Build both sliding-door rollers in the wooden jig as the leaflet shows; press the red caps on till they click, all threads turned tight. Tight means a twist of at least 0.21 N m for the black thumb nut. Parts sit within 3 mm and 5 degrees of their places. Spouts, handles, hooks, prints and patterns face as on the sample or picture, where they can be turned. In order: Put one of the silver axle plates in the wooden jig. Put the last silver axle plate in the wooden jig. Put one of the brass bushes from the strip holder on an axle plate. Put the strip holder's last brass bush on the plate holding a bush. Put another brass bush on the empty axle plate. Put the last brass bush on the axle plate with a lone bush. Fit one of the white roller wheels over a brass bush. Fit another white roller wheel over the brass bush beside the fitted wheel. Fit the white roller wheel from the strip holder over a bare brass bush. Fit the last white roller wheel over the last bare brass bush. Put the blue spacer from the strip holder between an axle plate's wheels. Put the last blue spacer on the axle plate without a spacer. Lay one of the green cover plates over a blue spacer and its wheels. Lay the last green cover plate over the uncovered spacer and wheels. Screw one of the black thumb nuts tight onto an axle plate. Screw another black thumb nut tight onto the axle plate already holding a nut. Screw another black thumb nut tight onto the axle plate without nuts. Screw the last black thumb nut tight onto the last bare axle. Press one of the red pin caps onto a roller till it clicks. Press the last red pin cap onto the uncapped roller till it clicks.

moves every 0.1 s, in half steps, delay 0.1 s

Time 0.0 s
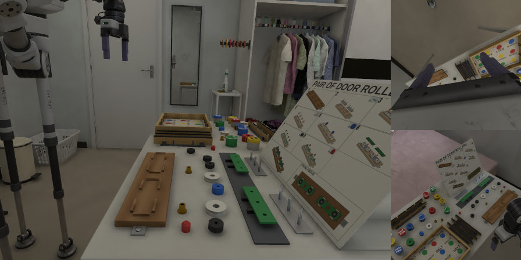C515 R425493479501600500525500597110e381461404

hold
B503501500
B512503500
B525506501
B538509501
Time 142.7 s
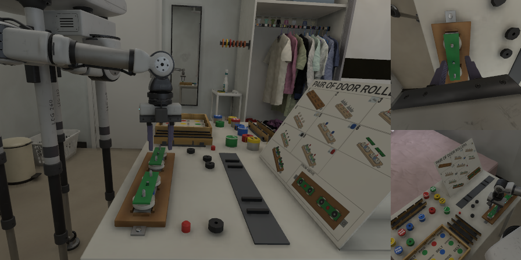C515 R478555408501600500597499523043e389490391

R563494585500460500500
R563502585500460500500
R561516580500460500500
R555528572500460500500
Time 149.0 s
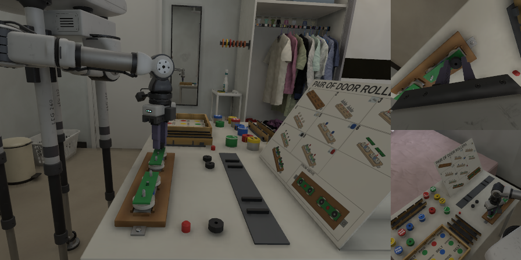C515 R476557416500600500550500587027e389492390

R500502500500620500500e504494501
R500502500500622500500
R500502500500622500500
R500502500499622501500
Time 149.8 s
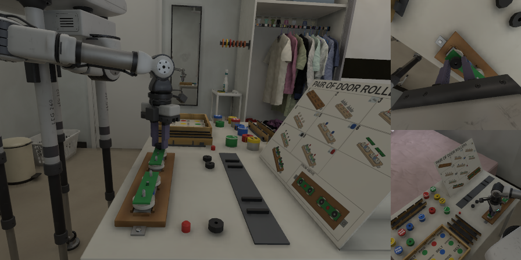C515 R476557416500600500578500437027e389488391

R500502500499620501500
R500502500500622500500
R500502500500622500500e501494501
R500502500500622500500
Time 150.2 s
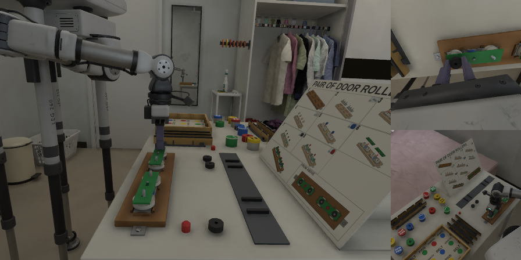C515 R476557416500600500503500400027e389485391

R500502500499622501500
R500500500500622500500
R500500500500620500500
R500500500500620500500e506488503
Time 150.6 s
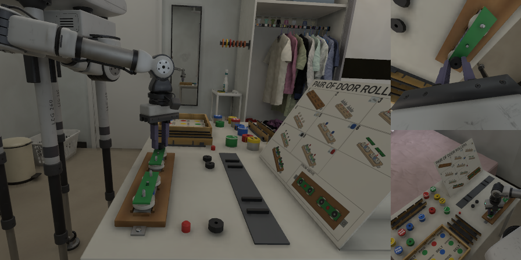C515 R476557416500600500426500433027e390483391

R500500500499622501500
R500500500500622500500
R500500500500622500500
R500500500500622500500e503486503
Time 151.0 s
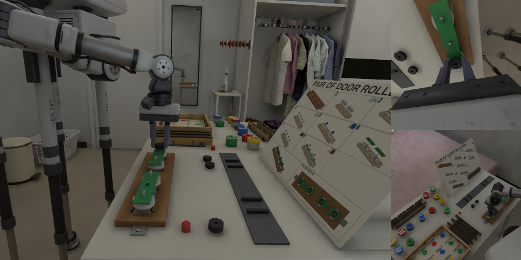C515 R476557416500600499401501513027e390479392

R500500500500606500510
R500500500500524500506
R500500500500436500500
R500500500500388500500
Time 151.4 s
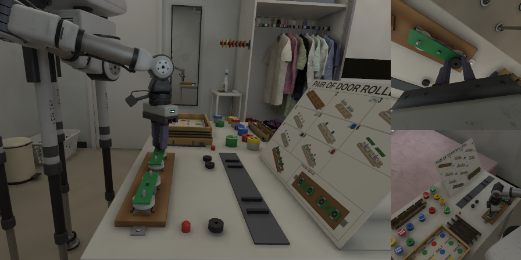C515 R476557416501600499426501567027e391477393

R500500500500378500500
R500500500500376500500e499524496
R500500500500376500500
R500500500500376500500
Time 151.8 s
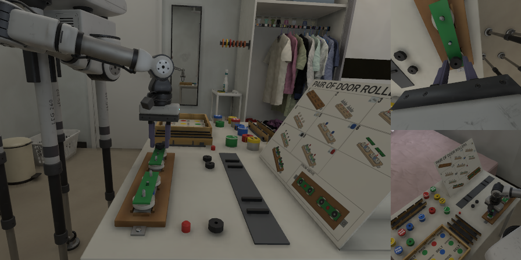C515 R476557416501600499400500491033e390480392

R500500500500376500500
R500500500500376500500
R500500500500378500500
R500500500500378500500
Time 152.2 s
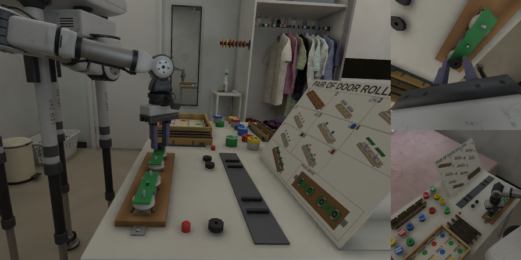C515 R476557416500600499444500417033e389483391

R500502500500376500500e497520497
R500502500500376500500
R500500500500376500500
R500498500500378500500
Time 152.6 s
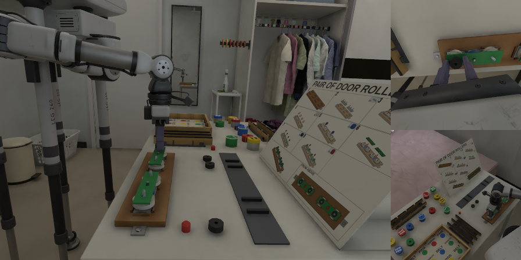C515 R476558416501600499528499404033e389487391

R500500500500378500500
R500500500501376501500
R500500500501376501500
R500500500500376500500e501518499
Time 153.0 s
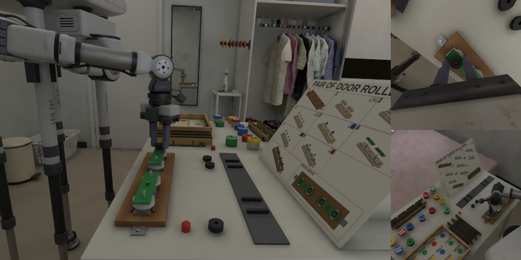C515 R476557416500600499592499460033e389488391

R500500500500378500500
R500500500500378500500
R500500500500376500500
R500500500500376500500
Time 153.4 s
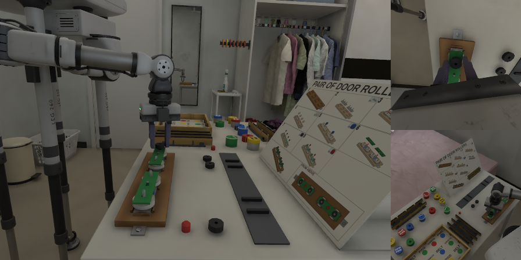C515 R476557416500600499589500545033e389491390

R500500500500376500467
R500500500500376500500
R501500501500386500500
R501500501500426500500
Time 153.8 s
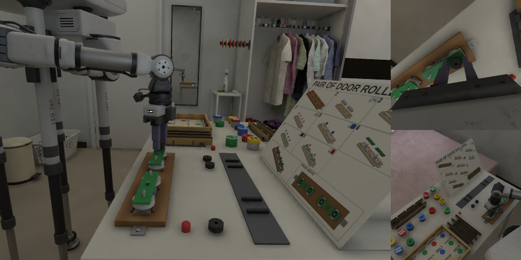C515 R476557416501600499521501598033e389492390

R500500500500470500500
hold
hold
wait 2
R500500500500548500500e503506500
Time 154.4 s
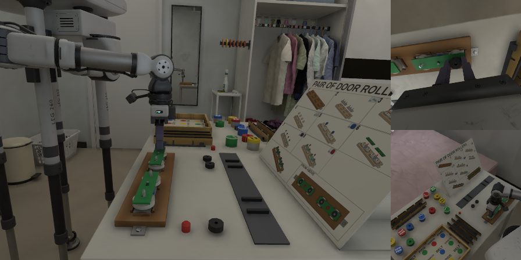C515 R476557416501600499488501599027e389492390

R500500500500598500500
R500500500500622500500
R500500500500624500500
R500502500500624500500
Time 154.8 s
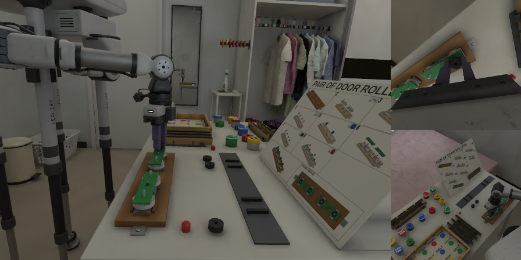C515 R476557416500600499542500591027e389492390

R500502500500624500500
R500502500500622500500
R500502500500622500500
R500502500500624500500e497496500
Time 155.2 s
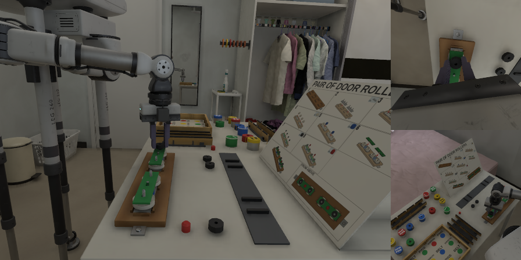C515 R476557416500600499597500526027e389490390

R500502500500624500500
R500502500500624500500
R500502500500624500500
R500502500500624500500
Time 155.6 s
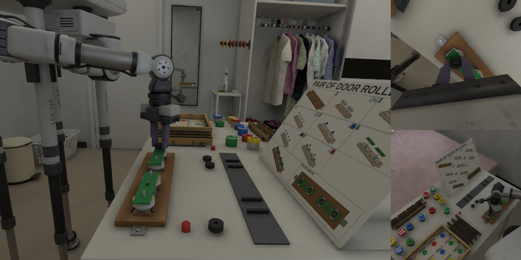C515 R476557416500600500587499451027e389488391

R500502500499624501500e506494500
R500502500499624501500
R500502500500622500500
R500502500500622500500
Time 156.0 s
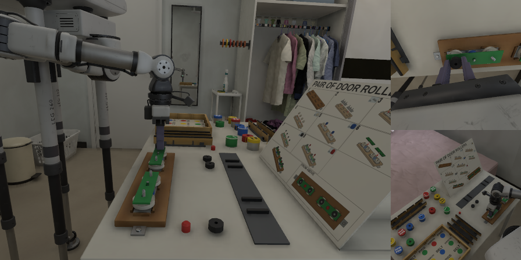C515 R476557416500600499507499400027e389486391

R500502500500624500500
R500502500500624500500
R500502500500624500500
R500502500499624501500e503492500
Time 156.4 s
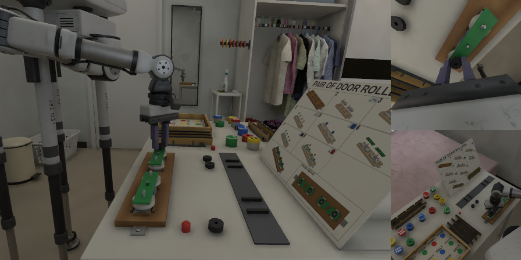C515 R476557416500600500427500431027e390483391

R500502500499624501500
R500502500500624500500
R500502500500622500500
R500502500499622501500
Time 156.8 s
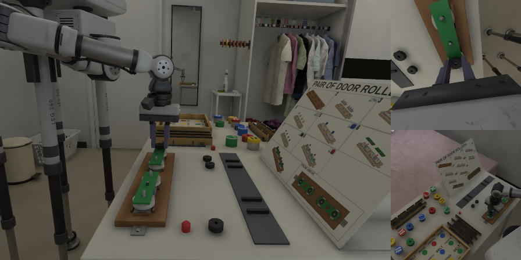C515 R476558416500600500400500501026e390481392

R500502500499608501510
R500500500500526500507
R500500500500436500500
R500500500500388500500e496522496
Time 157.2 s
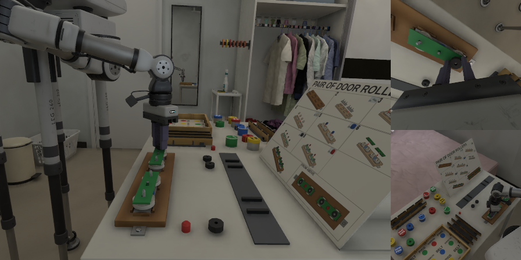C515 R476558416500600499426501567026e391478392

R500500500500378500500
R500500500500376500500
R500500500500376500500
R500500500500376500500
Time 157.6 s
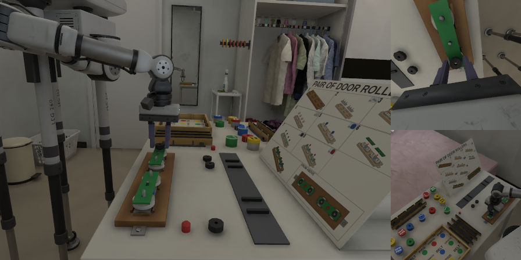C515 R476558416500600499400500491034e390481392

R500500500500378500500
R500500500500378500500e497518497
R500500500500376500500
R500502500500376500500
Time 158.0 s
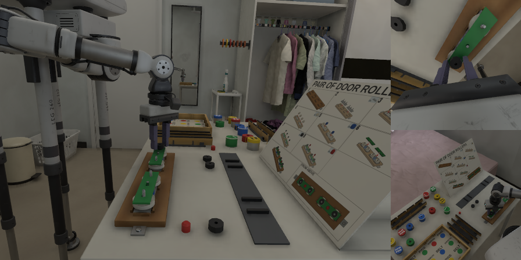C515 R476558416500600499443500418034e389484391

R500500500500376500500
R500500500500376500500
R500500500500378500500
R500500500500378500500e501516499
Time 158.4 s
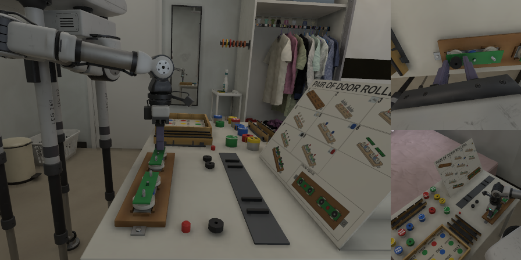C515 R476558416501600499528499404034e389487391

R500500500500376500500
R500500500501376501500
R500500500501376501500
R501500501500378500500
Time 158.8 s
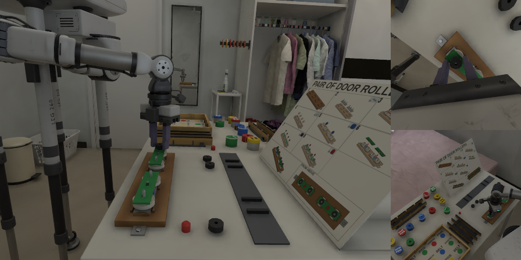C515 R476558416500600499592499460034e389489391

R500500500500378500500
R500500500500376500500
R500500500500376500500e496514499
R500500500500376500500
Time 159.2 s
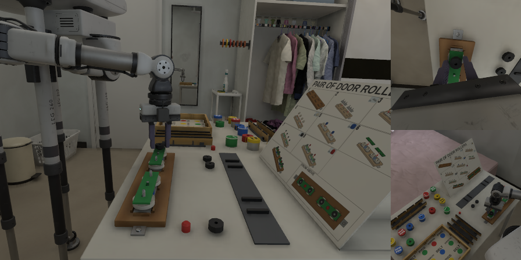C515 R476558416500600499589500545034e389490390

R500500500500378500467
R501500499500378500500
R500500500500384500500
R500500500500424500500
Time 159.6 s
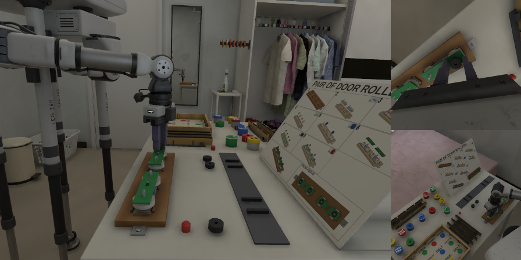C515 R476558416501600499522500598027e389492390

hold
hold
hold
hold
hold
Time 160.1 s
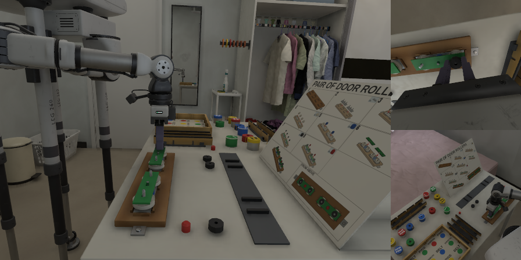C515 R476558416501600499489501599026e389493390

R500500500500548500500
R500500500500598500500e503502500
R500500500500622500500
R500500500500622500500
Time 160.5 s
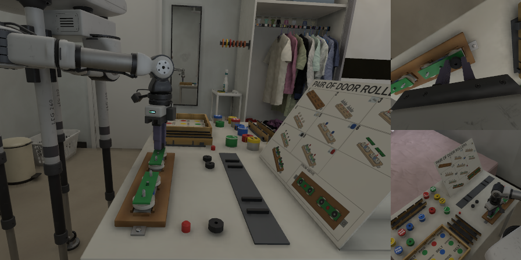C515 R476558416501600499532500595026e389493390

R500502500500622500500
R500502500500624500500
R500502500500624500500
R500502500500624500500
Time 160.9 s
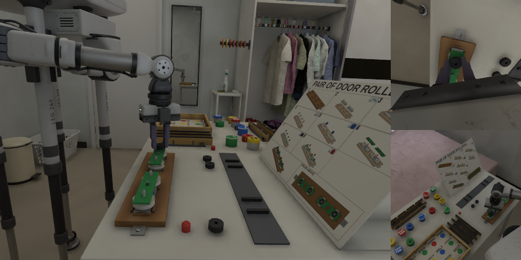C515 R476558416501600499593500536026e389491390

R500502500500622500500
R500502500500622500500
R500502500500624500500e504496501
R500502500500624500500
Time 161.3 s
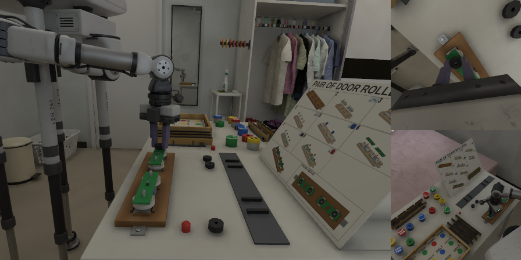C515 R476558416500600499587499451026e389489391

R500502500500624500500
R500502500500624500500
R500502500500624500500
R500502500500624500500e504494501
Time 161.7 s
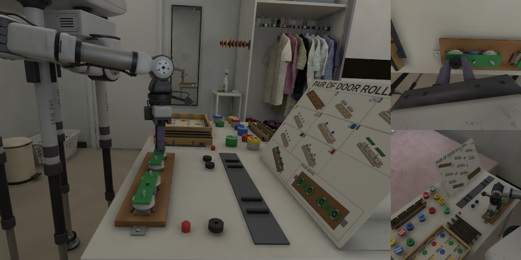C515 R476558416500600500528499404026e389487391

R500502500500622500500
R500502500500622500500
R500502500500624500500
R500502500499624501500
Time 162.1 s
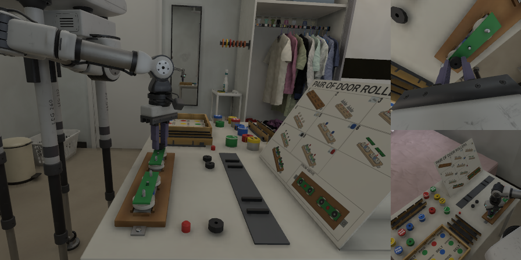C515 R476558416501600500445500417026e389485391

R500502500499624501500e503490500
R500502500500624500500
R500502500500624500500
R500502500500622500500
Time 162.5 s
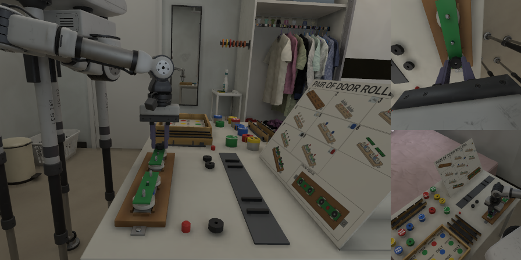C515 R476558416501600499400501501026e390482391

R500502500500622500500
R500502500500608500510
R500502500500526500507e503502500
R500500500500436500500
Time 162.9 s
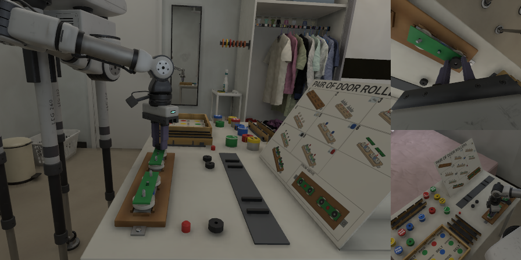C515 R476558416501600499429501571026e390479392

R500500500500388500500
R500500500500376500500
R500500500500376500500
R500500500500376500500e500520497
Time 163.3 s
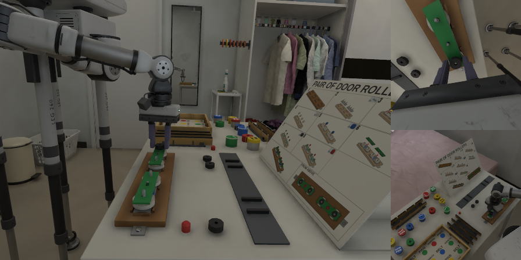C515 R476558416500600499400500501033e390481392

R500500500500376500500
R500500500500376500500
R500500500500378500500
R500500500500378500500
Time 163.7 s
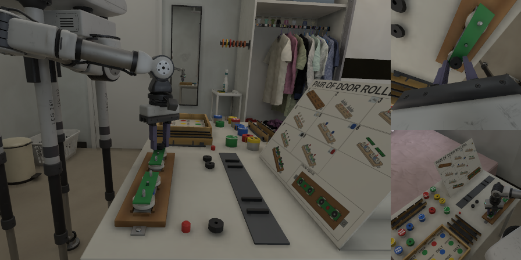C515 R476558416500600499435500424033e389484391

R500500500500376500500
R500500500500376500500e501516499
R500500500500378500500
R500500500500378500500
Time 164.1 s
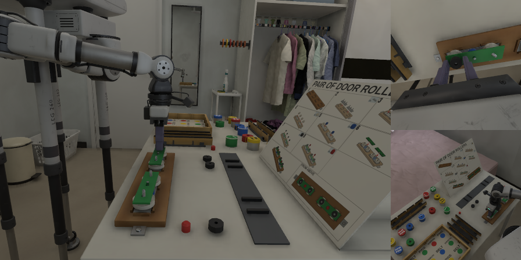C515 R476558416500600499517499402033e389487391

R500500500500376500500
R500500500501376501500
R500500500501376501500
R500500500500376500500
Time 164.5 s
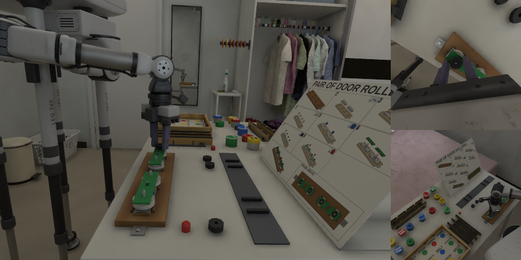C515 R476558416500600499587500451033e389489391

R500500500500378500500e501516499
R500500500500378500500
R500502500500376500500
R500500500500376500500
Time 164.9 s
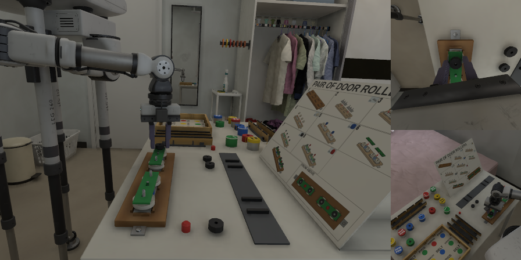C515 R476558416500600499594500535033e389491390

R500500500501376501500
R501500499501378501467
R500500500500378500500
R500500500500384500500
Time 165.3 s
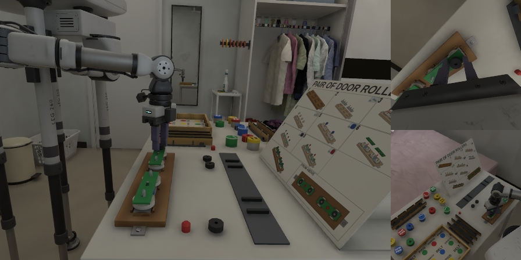C515 R476558416500600500532500595033e389492390

R500500500500424500500
hold
hold
R500500500500500500500
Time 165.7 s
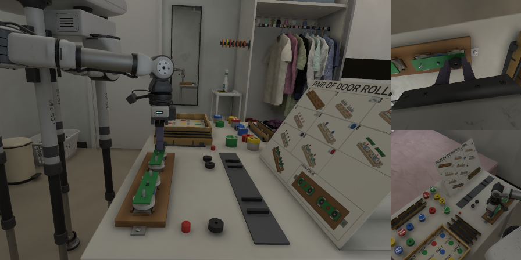C515 R476558416500600499488501599027e389493390

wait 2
R500500500500550500500e503506500
R500500500500598500500
R500500500500622500500
R500500500500622500500
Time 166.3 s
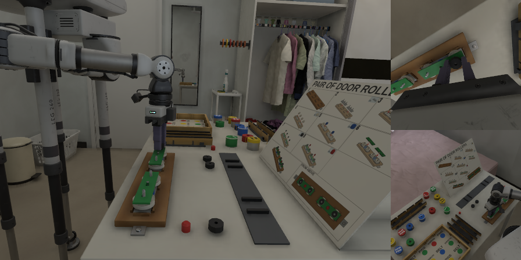C515 R476558416500600499532501595027e389493390

R500502500500622500500
R500502500500624500500
R500502500500624500500
R500502500500624500500e497498500
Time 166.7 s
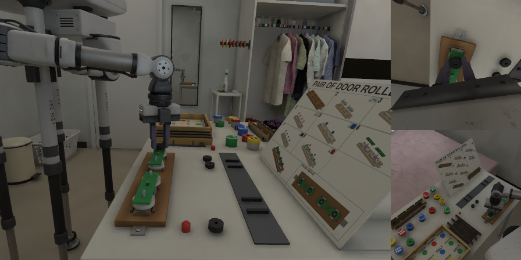C515 R476558416500600500593500536027e389491390

R500502500500624500500
R500502500500624500500
R500502500499622501500
R500502500499622501500
